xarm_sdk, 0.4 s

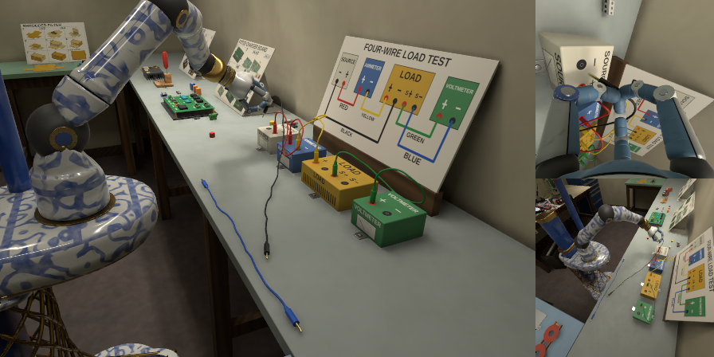R 652 305 152, 84 -8 -54, 51 -23 83, 6, tips 0 -15 128, 7 -5 135, -7 -5 135. Base. Camera 137 -855 474, 36 83 -43, 92 -40 0
arm.set_servo_cartesian([651.9, 305.5, 151.9, 122.9, -8.6, 79.2])
arm.set_gripper_position(36)
arm.move_thumb(0.0, -15.4, 128.4)
arm.move_index(7.5, -4.6, 135.0)
arm.move_middle(-7.5, -4.7, 135.1)
base.move(0.0, 0.0, 0.0)

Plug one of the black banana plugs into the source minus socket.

arm.set_servo_cartesian([657.4, 304.1, 140.5, 122.0, -8.4, 79.5])
arm.set_gripper_position(112)
arm.move_thumb(0.0, -8.9, 125.1)
arm.move_index(-18.5, -10.7, 112.5)
arm.move_middle(18.6, -10.8, 112.8)
base.move(0.1, 0.0, 0.0)
